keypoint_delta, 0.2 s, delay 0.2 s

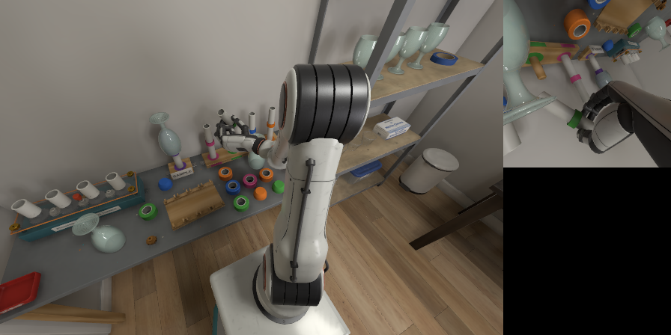R -97 505 682, -33 -22 92, -88 43 -22, 26, tips 21 43 176, 33 90 178, 9 90 178, -14 61 79, -31 59 72. Base. Camera 763, 0 76 65, 100 0 0

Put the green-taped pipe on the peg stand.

R487483525524544511544517520t503541483i497479493m498478490r500500500l501500500 B500500500
